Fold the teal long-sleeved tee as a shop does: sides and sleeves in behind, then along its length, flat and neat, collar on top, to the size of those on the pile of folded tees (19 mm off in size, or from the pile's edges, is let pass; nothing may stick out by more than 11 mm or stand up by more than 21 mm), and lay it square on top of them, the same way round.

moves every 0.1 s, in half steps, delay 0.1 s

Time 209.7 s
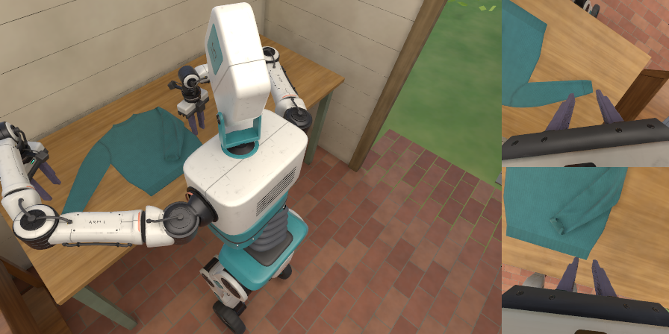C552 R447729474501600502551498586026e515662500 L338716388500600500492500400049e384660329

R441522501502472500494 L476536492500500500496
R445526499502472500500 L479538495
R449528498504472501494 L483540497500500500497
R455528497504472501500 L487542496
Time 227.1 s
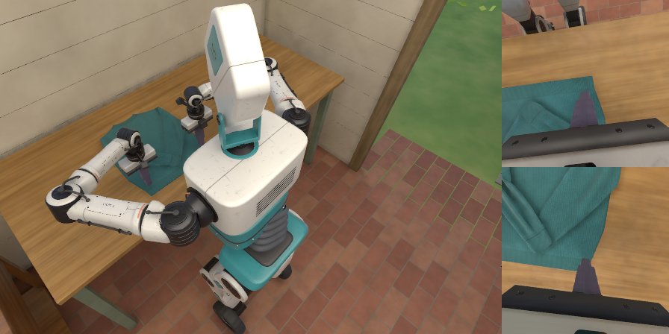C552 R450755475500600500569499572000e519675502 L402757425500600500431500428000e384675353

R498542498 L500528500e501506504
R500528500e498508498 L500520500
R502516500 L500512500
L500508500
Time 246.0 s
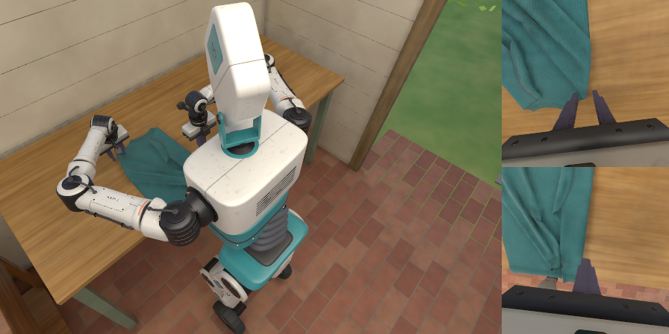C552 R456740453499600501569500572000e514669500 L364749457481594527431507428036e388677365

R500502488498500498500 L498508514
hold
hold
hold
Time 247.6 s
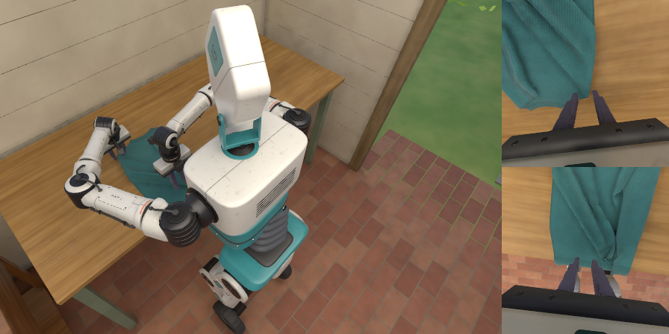C552 R435746412503600500569498572030e476673471 L364753459480594528431507428036e388679367

R461544446 L500506500
R464554455 L500506500
R475550468 L500506500
R483536482
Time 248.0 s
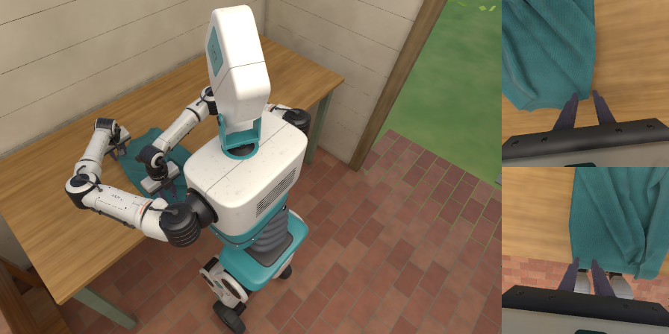C552 R427756400504600499569498572030e470679459 L364754459480594528431507428036e388680367

R491520493
R498506498
L500500500
hold
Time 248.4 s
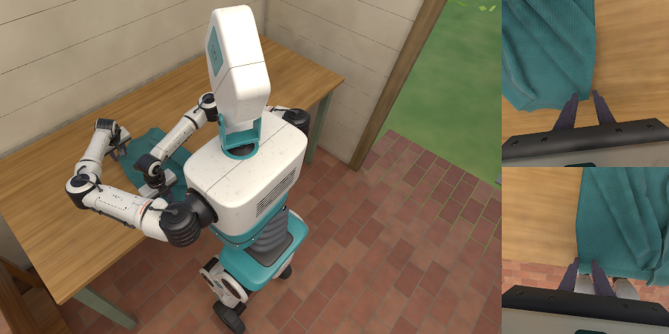C552 R426759399503600499569498572030e470680457 L364754459480594528431507428036e388680367

L500502500
R500502500 L498512500
R500506500 L498522498
R500510500 L500526500
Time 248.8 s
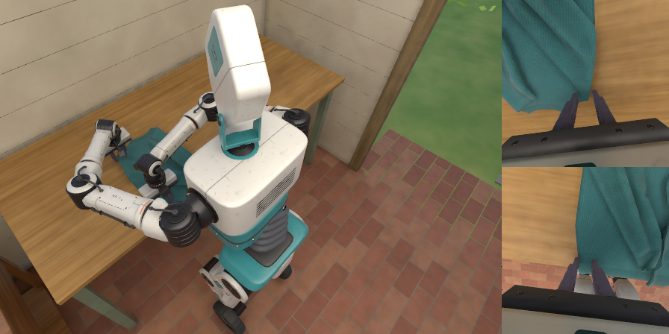C552 R426760399503600499569499572030e470681458 L363757459480594528431507428036e389681367

R500512500 L500524500
R500510500 L500518500
R500508500 L500512500
R500506500 L500508500
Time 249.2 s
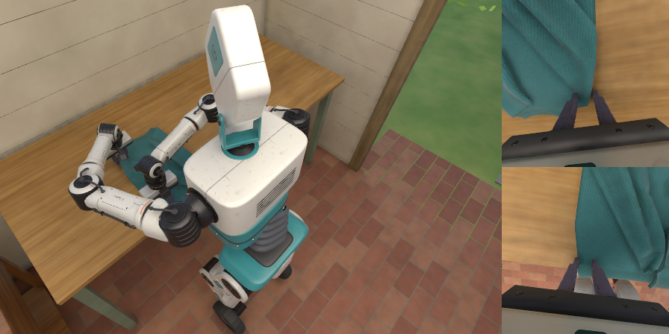C552 R426761399503600499569499572030e470681457 L363760459480594528431507428036e389683368

hold
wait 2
R500506502500500498494 L502506500500500500494
R503506504500500498490 L502506502500500500488
R505506503 L505506503
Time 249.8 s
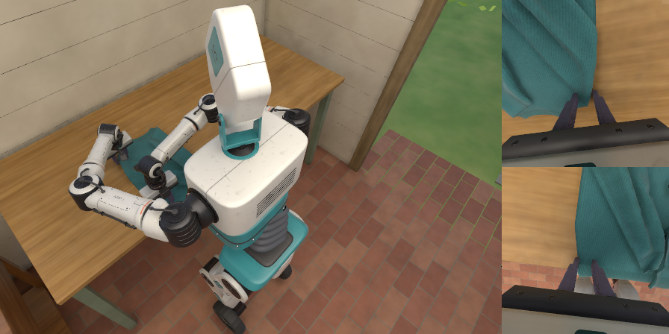C552 R426761399504600499569498572030e470681457 L364760459479594529431507428036e389683367

R505506505500500500490 L507506505500500498482
R503506506500500500494 L507506505
R505506505500500500490 L502508502498498500493
R505506505 L503508504
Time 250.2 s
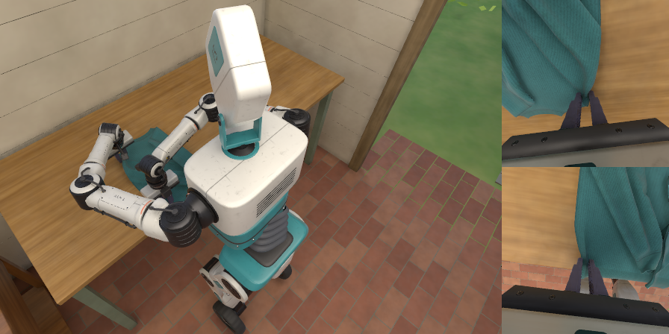C552 R426761400503600499569498572010e470681458 L365760461480594529431508428012e389683368

R505506505500500498497 L502508502498500500496
R505506505 L505508503
R505506505500500498495 L503508504500500500495
R505506505 L505508503
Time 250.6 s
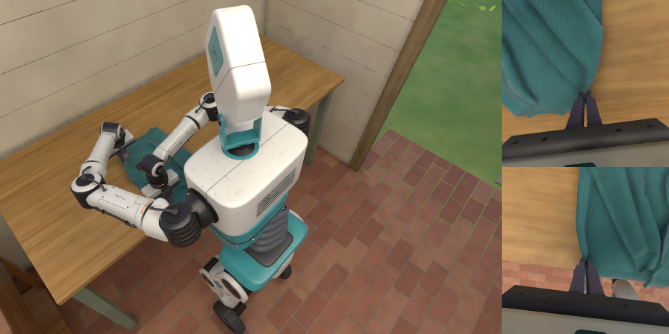C552 R427761400503600499569498572003e471681459 L365760462479594529431507428004e390683369

R505506505 L505508503
hold
hold
hold
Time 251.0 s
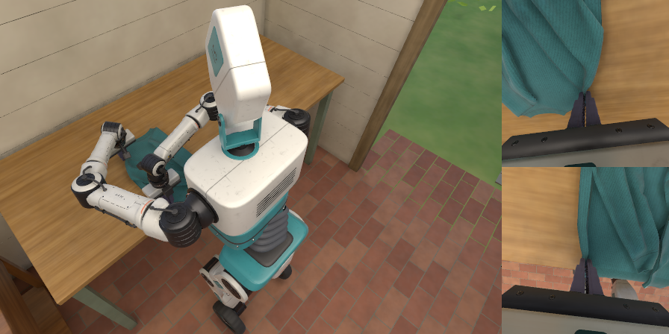C552 R427761401503600499569499572003e471681460 L366760462479593529431507428004e390683370

R503500504 L502502502
R505494503500500500500 L502496502496500501500
R505482505500500502500 L501484506494500503500
R507472505501500504500 L501472508495500505500
R511470506497502505500 L506468509495500507500
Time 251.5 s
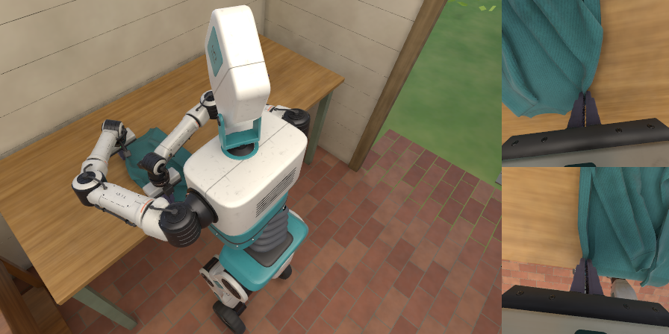C552 R428760402502600499569499572003e471680461 L366759462479594527431505428004e391682371

R512470510495500507500 L506472511493500509500
R514472512495500507500 L506474515492500511500
R519476515493500507500 L508478515490500512500
R521484519491500509500 L508484515490502512500
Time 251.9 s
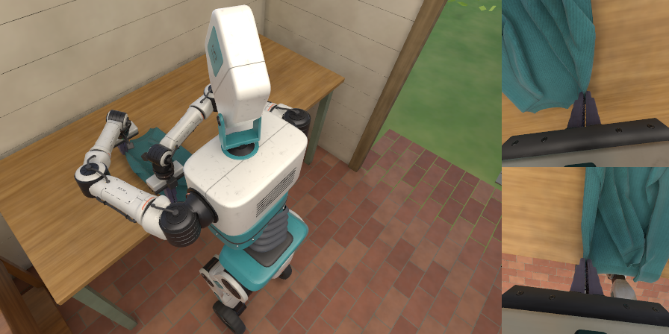C552 R431753404497600497569504572003e475676467 L368752465472594522431497428004e393678376

R522490521490500512500 L511492516490502514500
R520494523487500510500 L511494516490500516500
R520498523485500510500 L513496516490500516500
R522504521487500510500 L513504516490500514500
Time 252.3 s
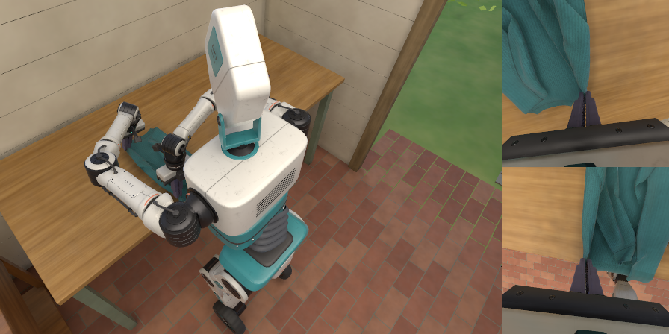C552 R436750409488598488568517571003e486677482 L370750469462591514432483429004e399675386

R522510521489500510500 L513512516490500512500
R519518519491500508500 L512518514492500511500
R517522518493500505500 L510520511495500509500
R512526514496500503500 L507522507499502506500
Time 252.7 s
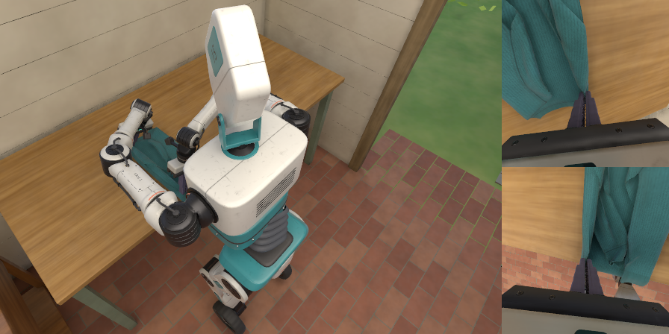C552 R440752413481596481567527570003e494680488 L373752472455589508433473431004e405677393

R508528513 L507522507500502502500
R505524507 L505518503
R503516504 L502510502
L502506502
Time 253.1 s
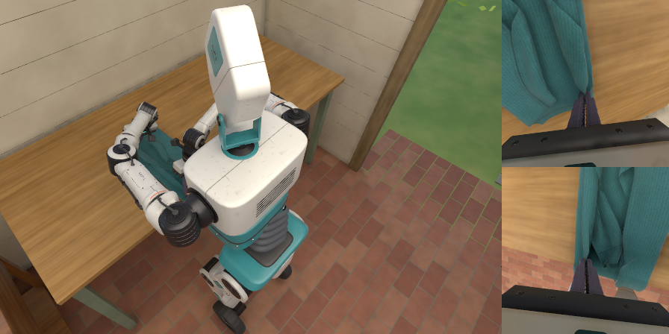C552 R442758416480596479566529569003e498684491 L374756473453588508434471431004e408680395

hold
hold
hold
R500500498505500495510 L502500502505500493510
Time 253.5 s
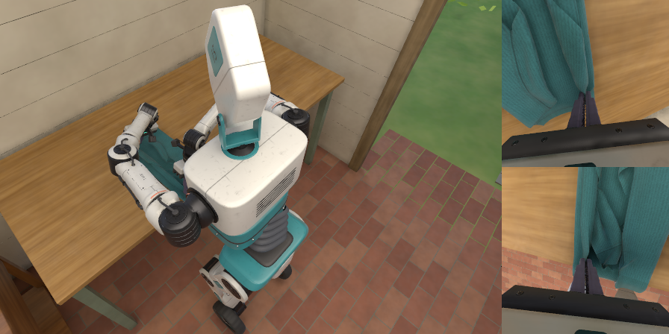C552 R442759416480596479566529569003e498684491 L375757473453588508434471431004e408680395

R500500498514500488515 L505500505514500486514
R500500500518500483500 L503500506518500483500
R502500502519500483508 L505500507519500483516
R507500507519500483500 L512502510519500481500
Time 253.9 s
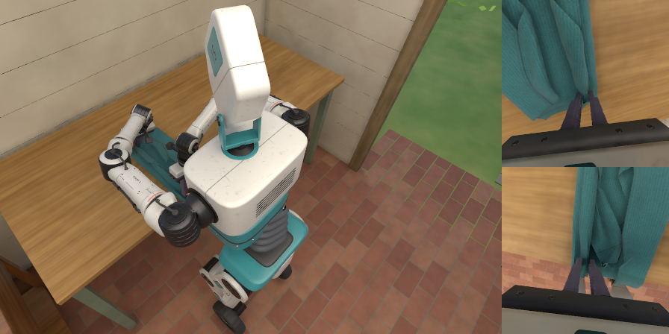C552 R442759416490599489568515571020e491681486 L375757474462591517431485429020e403680390

R511500508519500481500 L512502512519500481500
R512500510519500483500 L512502514519500483500
R514500512518500485500 L515500516518500483500
R516500514514500486500 L517500518514500486500
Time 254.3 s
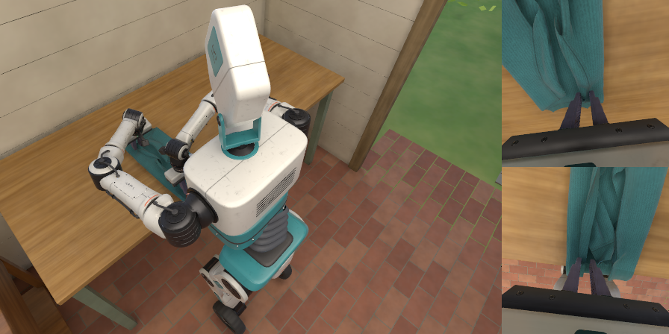C552 R445759418504600506569493572020e481677477 L379757478476592532431507428020e397682382

R516500514512500488500 L517502518512500488500
R514498512509500492500 L517500518
R516494510 L515494516504500497500
R514484510 L515484516
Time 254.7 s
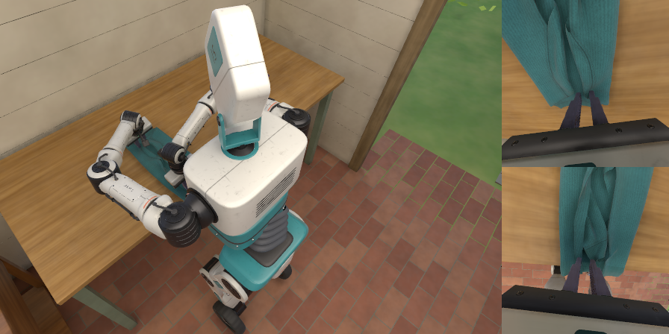C552 R448758421511599512568484571020e480676475 L382757481482591537432516429020e397683382

R509474509 L512476512
R509464507 L508466509
R507462505 L505462505
R502476502 L504476501
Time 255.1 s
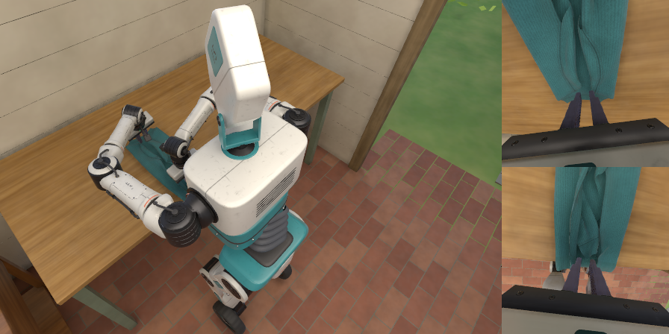C552 R450751422510599512568484571020e482672478 L384750483482591538432516429020e398680383

R502492500 L500492500
hold
hold
R492498499498500500497 L497496496498496498500
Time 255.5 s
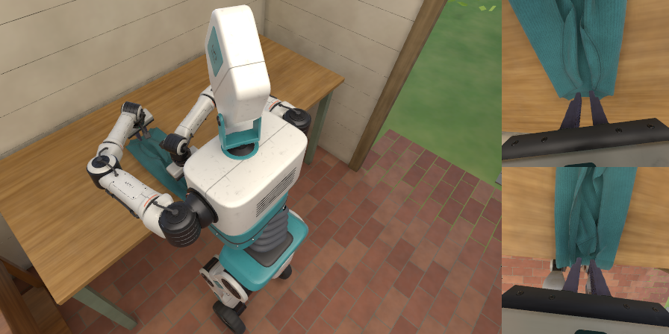C552 R451750422511599512568484571020e482671478 L384749484482591538432516429020e398679383

R481498497498500500493 L494492491495492497503
R466496493498500502500 L493488481495484493500
R454494491497500505489 L490484473492478489505
R450496494497500505500 L485480470490474489500
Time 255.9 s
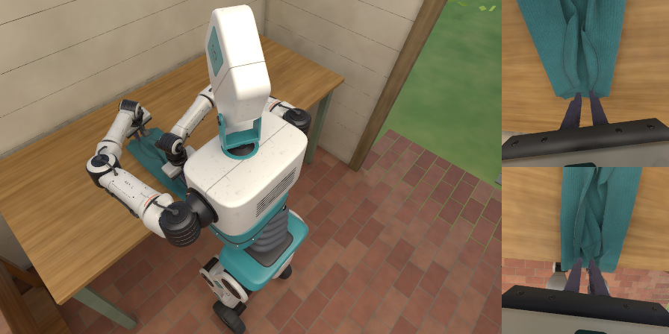C552 R444749421509599510569487571008e480671476 L383746479483593531441516421025e397677383

R453498495497500505500 L487482472488472488500
R459500496 L492488473491472483500
R464504500498500502500 L494492477495472481500
R468508501 L494492477497474480500
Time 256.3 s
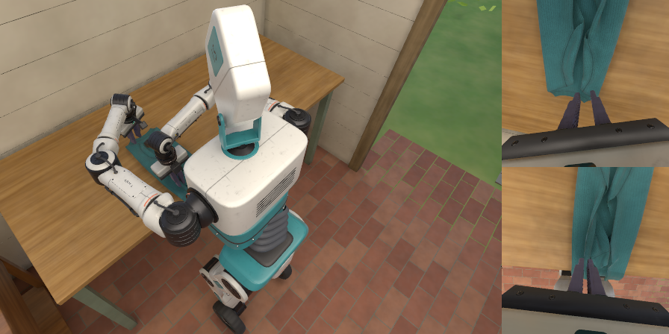C552 R434749421507599508569489572008e477672472 L380743474489597522462516409025e398675384

R470510503500500500491 L498492478499474480504
R472512502 L499494480499474480500
R476514504 L499496480499474480505
R484514503 L501498482499474480500
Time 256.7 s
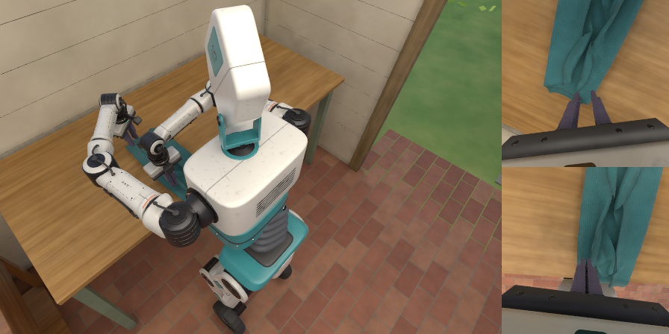C552 R428751421508599508569489572000e475674469 L380742469500598520484520403030e396676382

R490514502 L502498486499474480500
R494514501 L502500488499472480500
R498514500 L502500488499472482503
R500516500 L502500488497472484500
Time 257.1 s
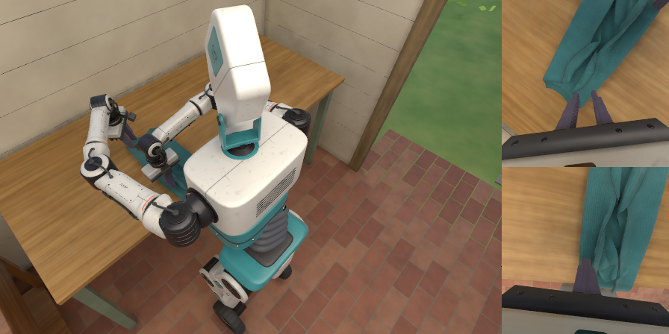C552 R427754421508599508569489572000e475675468 L380742466509598520504520402033e395676381

R500516500 L504498489497470484500
R500514502 L505498491499472484500
R502514502 L503500493500476486500
R502510502 L501500496500482490500
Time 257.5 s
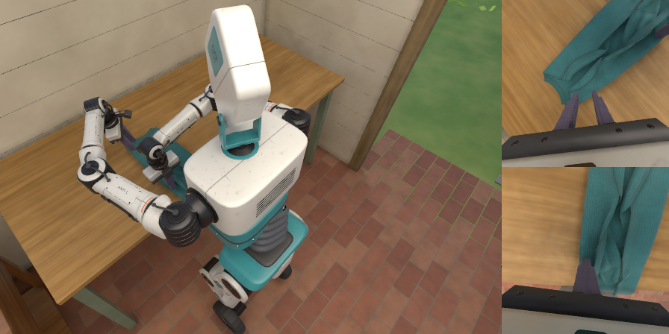C552 R427758422507599508569489572000e475677468 L381741464517596522530516406033e394678378

R500506500 L502500500499488494500
R500504500 L502500500
L502500500500500498500
hold
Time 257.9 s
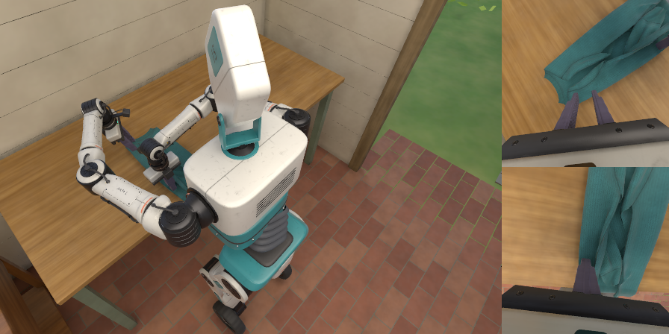C552 R427759422507599508569489572000e475678468 L381741464519596523535515408033e393678377

hold
hold
R503498504 L500500500500498500500
R507498507 L500500500500494498500
R512498514 L502502500499490496500
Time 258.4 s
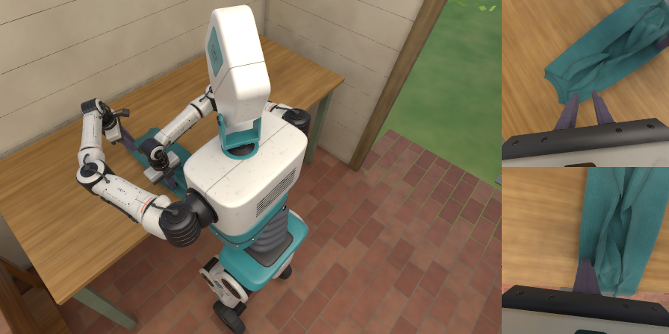C552 R428759422507599508569489572000e475678469 L382741464519595523537515408033e393678377

R515498520 L502502500499488494500
R517498519 L502502502497486494500
R520498521 L502500502497486494500
R520494521 L504500499499486494500
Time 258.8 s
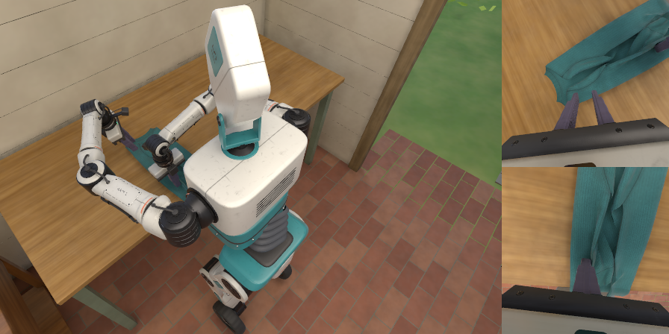C552 R431758426507599508569489572000e478677472 L382742464521595523546512412033e393679377

R518492521 L502502500499486494500
R518492521500500500500 L502502500499486492500
R520494521 L504500501497486492500
R518492521 L502500500497486494500
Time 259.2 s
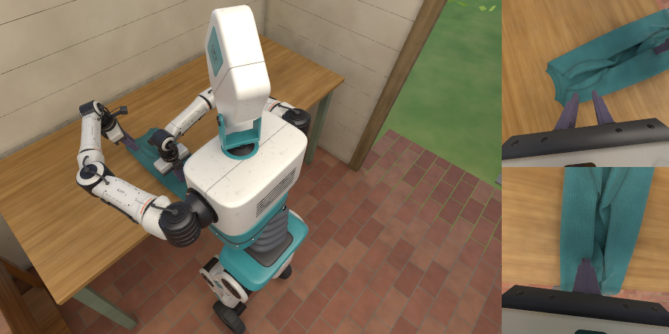C552 R436757432507599508569490572000e483675479 L383742464523594525557507418033e393679377

R516492522 L502500502499486494500
R513490520 L502502500499484494500
R511486516 L502502500497486494500
R506480515 L502502502497486494500
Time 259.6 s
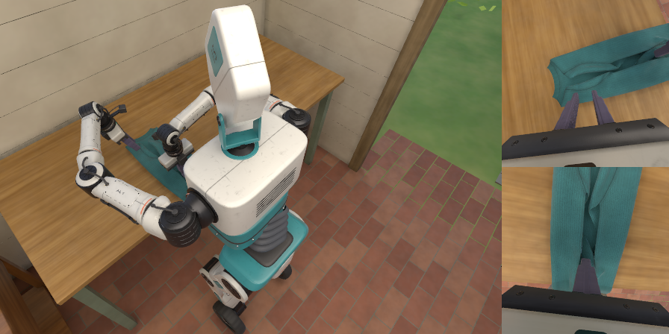C552 R439754436507599508569490572000e487674483 L383742464524593526566504425033e393680376

R504476514 L504502501499486494500
R502480510 L504502499499490494500
R501486506 L502500500499494496500
hold
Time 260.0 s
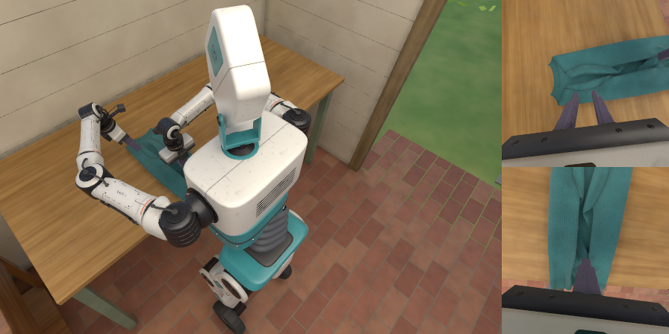C552 R439750438507599508569490572000e488671484 L384742464526593527572500431033e393681375

hold
hold
R499498504498504500500
R500494512496506503510
R502488524495512505506
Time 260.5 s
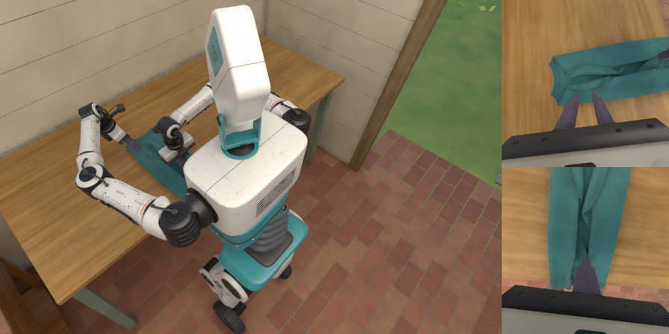C552 R439749439507599507570490571000e489671485 L384742464526593527572500431033e393681375

R501484534493518507508
R501482544491524508500
R500478551489528510500
R496478551488528512503
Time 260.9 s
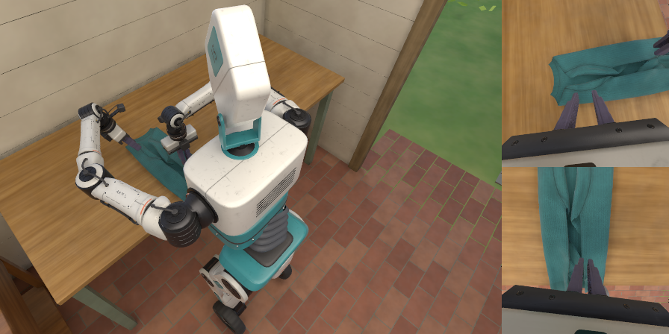C552 R440745447502600500581498559006e500670493 L384742464526593527572500431033e392681375

R494482550487528510505
R489488546489530508500
R487492545489530508504
R485494543489530506500
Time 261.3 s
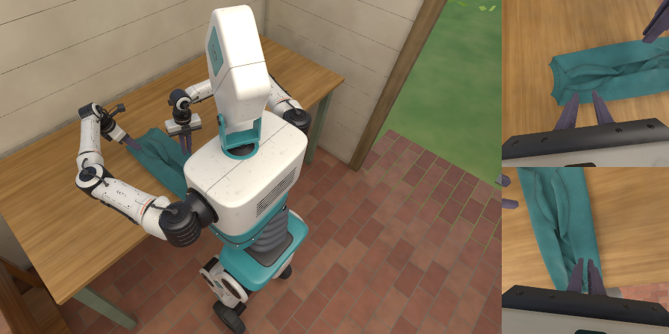C552 R438742458493599492591510539015e510671499 L384742464526593527572500431033e392681375

R483496543490532502504
R481498544490532500500
R478498542490532500504
R476496540492532501500
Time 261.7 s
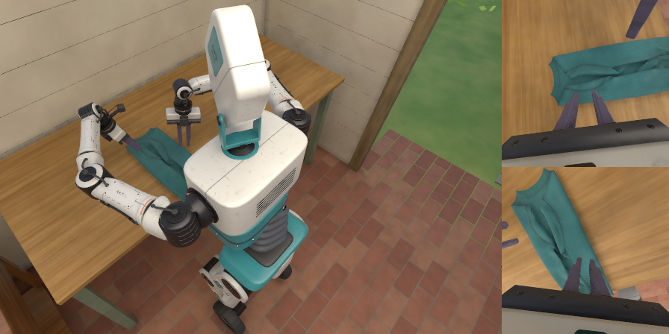C552 R435741467489598486597513518019e513673500 L384742464526593527572500431033e392681375

R476496540492532501504
R474498539490532500500
R472498537490532500503
R471498533490532502500
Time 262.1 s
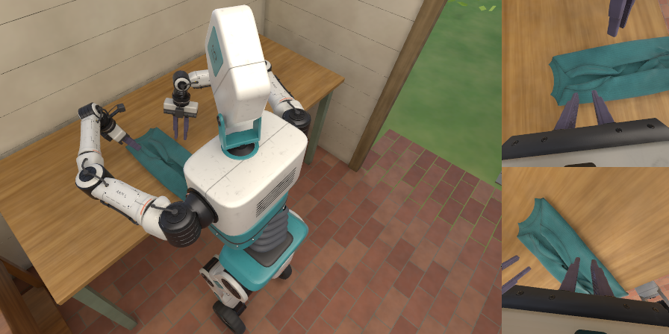C552 R428740477485597482599513489030e513674500 L384742464526593527572500431033e393681375

R470500529490532502500
R468502527490530500500
R468502525489530498500
R468502525489532498500
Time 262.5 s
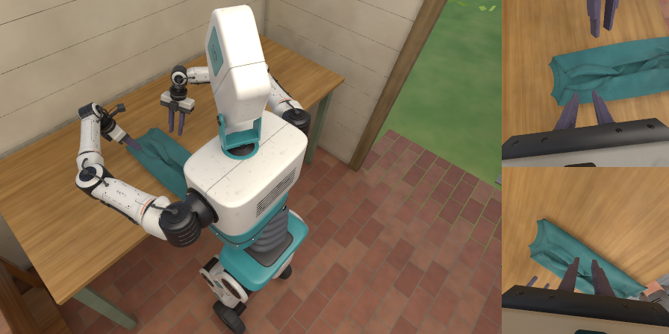C552 R422740483480596478593511465030e509676498 L384742464526593527572500431033e393681375

R468502525489532498503
R467504523489530498500
R467508522489530498504
R471508519492526499500
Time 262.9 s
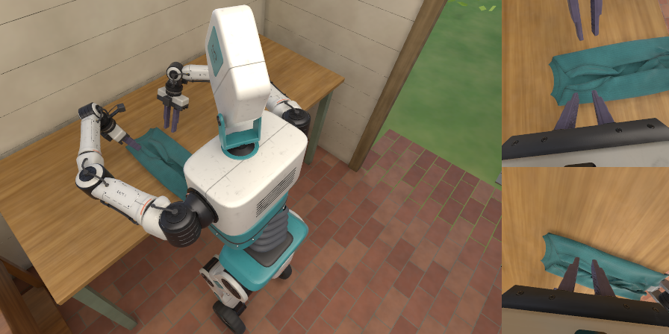C552 R414741489477594474582504443030e503677495 L384742464526593527572500431033e393681375

R476504514494522499500
R484502511496516499500
R491502506496508501500
R496502503498504500500
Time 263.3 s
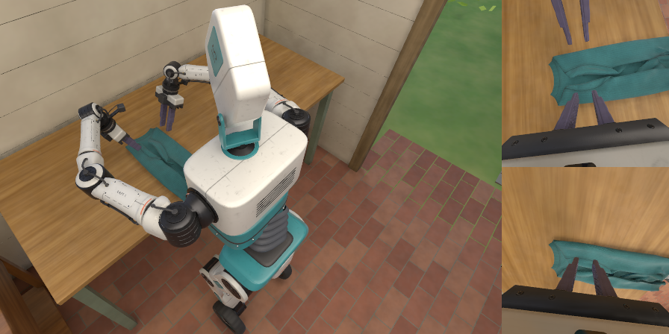C552 R410742491474593473573500431034e500678493 L384742464526593527572500431033e393681375

hold
hold
B501500500
B510500500
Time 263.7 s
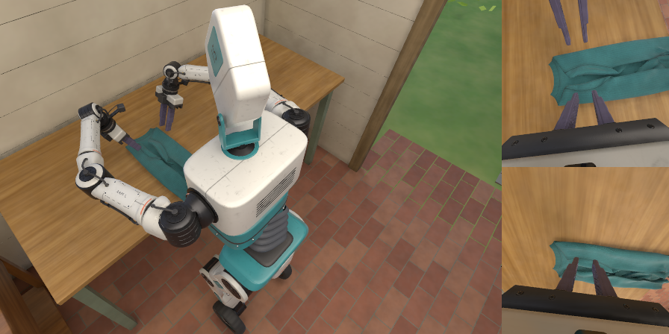C552 R409742492474593473572500431034e500678493 L384742464526593527572500431033e393681375

B525500500
R496504503500500500500 B538500500
B544500500
B541500500
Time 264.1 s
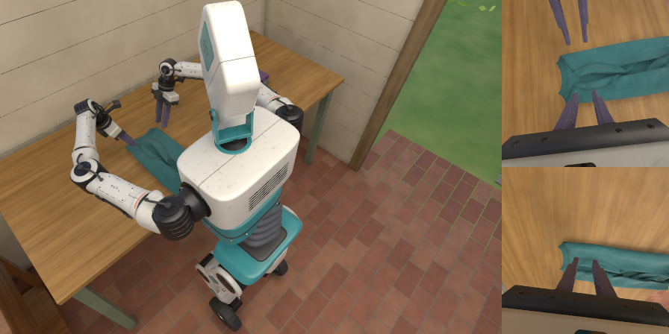C552 R400742500474593473572500431034e490678503 L375742472526593527572500431033e382681385

B529500500
B512500500
hold
hold
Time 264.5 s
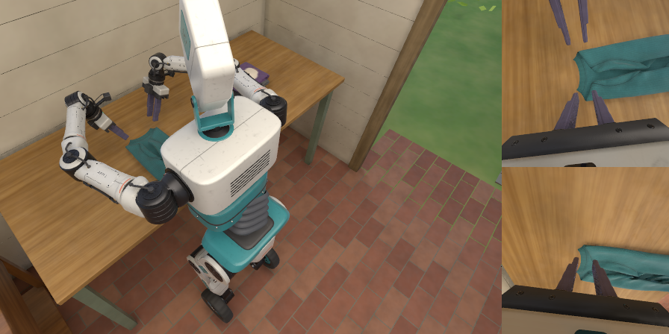C552 R392743507474593473572500431034e483678508 L367743479526593527572500431033e376681391

hold
hold
hold
hold
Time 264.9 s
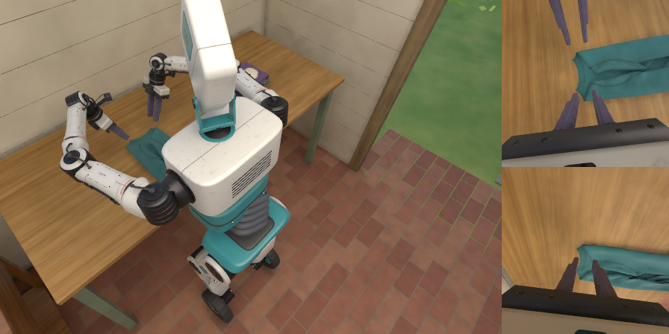C552 R393742506474593473572500431034e484678508 L367742479526593527572500431033e376681390

R495518495498500498500 L505518505498500498500
R490538489495500495500 L509538509495500495500
R490548487495500495500 L509548509495500495500
R495544493497500496500 L505546505495500497500
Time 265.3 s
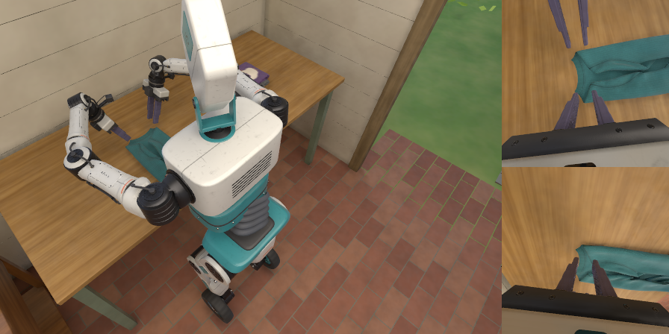C552 R392748505476593471572497431034e480681505 L369748480528593525572497431033e379683395

R499544496498500498500 L504544501498500498500
R498542500 L502542502
R498528500 L498528500
hold
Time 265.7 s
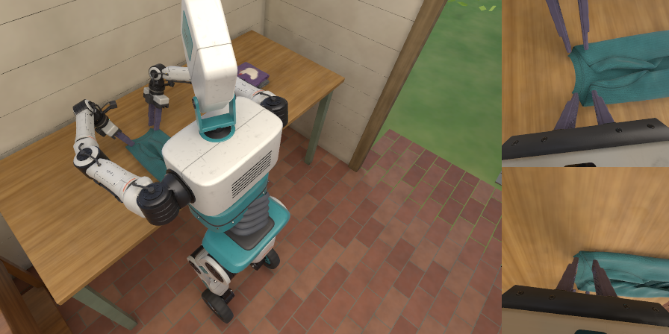C552 R391757504477592469572495431034e478686503 L370757481530593523572495431033e382687397

hold
hold
R500506500 L500506500
R502510500 L500510500
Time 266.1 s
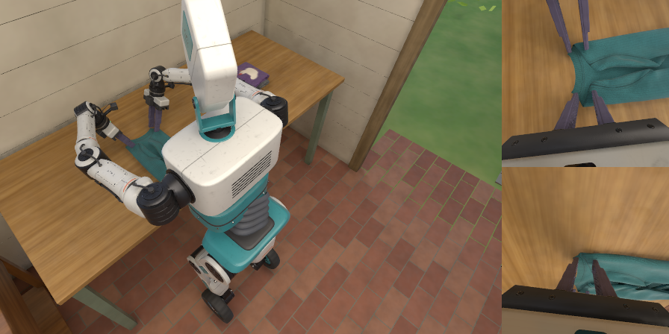C552 R391757504477592470572495431034e478686503 L369757481529593524572495431033e382687397

R502512500 L502512500
R500512500 L500512500
R498510500 L500510500
R500508500 L500508500
